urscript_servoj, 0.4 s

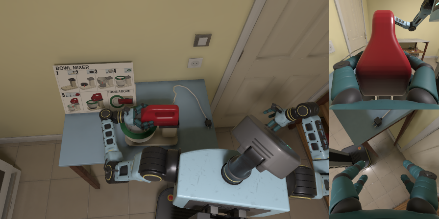R joints 8 51 -2 113 75 -93 44, 437 -282 209, 14 40 -91, 94 -34 -1, 79, tips 18 -48 131, 19 48 131, -19 48 131, -19 -48 131. L joints -5 32 17 77 123 -103 -6, 386 296 211, 14 -99 3, -99 -14 -1, 66, tips 19 40 131, 19 -42 131, -19 -42 131, -19 41 131. Torso joints 839. Base. Camera -142 207 1244, 49 2 -87, 12 -99 4
servoj([0.1420, 0.8982, -0.0422, 1.9698, 1.3090, -1.6240, 0.7698]) # right
rq_move(75) # right
set_thumb([0.018, -0.048, 0.131]) # right
set_index([0.019, 0.048, 0.131]) # right
set_middle([-0.019, 0.048, 0.131]) # right
set_ring([-0.019, -0.048, 0.131]) # right
servoj([-0.0802, 0.5659, 0.3038, 1.3498, 2.1468, -1.8028, -0.1128]) # left
rq_move(105) # left
set_thumb([0.019, 0.040, 0.131]) # left
set_index([0.019, -0.042, 0.131]) # left
set_middle([-0.019, -0.042, 0.131]) # left
set_ring([-0.019, 0.041, 0.131]) # left
set_torso([0.839])
set_base([0.000, 0.000, 0.0000])

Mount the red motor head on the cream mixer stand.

servoj([0.1433, 0.8978, -0.0435, 1.9688, 1.3083, -1.6241, 0.7697]) # right
rq_move(73) # right
set_thumb([0.018, -0.047, 0.131]) # right
servoj([-0.0796, 0.5650, 0.3032, 1.3476, 2.1478, -1.8035, -0.1129]) # left
rq_move(76) # left
set_thumb([0.019, 0.049, 0.131]) # left
set_index([0.019, -0.050, 0.131]) # left
set_middle([-0.019, -0.050, 0.131]) # left
set_ring([-0.019, 0.048, 0.131]) # left
set_base([0.000, 0.000, 0.0003])
